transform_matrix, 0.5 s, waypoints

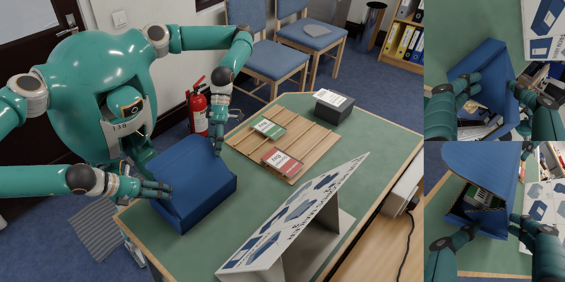R 460 -117 123, 28 69 -67, 75 29 60, 47, tips 0 -32 145, 12 33 147, -12 31 146. L 458 111 132, 36 -53 -77, 68 -41 61, 45, tips 0 32 145, 12 -30 147, -12 -31 147. Base. Camera 971 -379 847, -53 49 -69, 70 71 -4
right matrix: -0.606 0.746 0.277 0.460 0.668 0.288 0.686 -0.117 0.432 0.600 -0.673 0.123; gripper: 0.047; thumb: 0.000 -0.032 0.145; index: 0.012 0.033 0.147; middle: -0.012 0.031 0.146
left matrix: 0.638 0.678 0.364 0.458 0.741 -0.413 -0.530 0.111 -0.209 0.608 -0.766 0.132; gripper: 0.045; thumb: 0.000 0.032 0.145; index: 0.012 -0.030 0.147; middle: -0.012 -0.031 0.147
base: 0.000 0.000 0.000

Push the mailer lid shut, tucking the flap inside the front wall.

right matrix: -0.687 0.667 0.287 0.458 0.675 0.441 0.591 -0.126 0.268 0.600 -0.753 0.115; gripper: 0.043; index: 0.012 0.026 0.146; middle: -0.012 0.031 0.147
left matrix: 0.740 0.577 0.346 0.450 0.669 -0.582 -0.462 0.113 -0.065 0.573 -0.817 0.127; gripper: 0.044; thumb: 0.000 0.031 0.145; middle: -0.012 -0.029 0.147
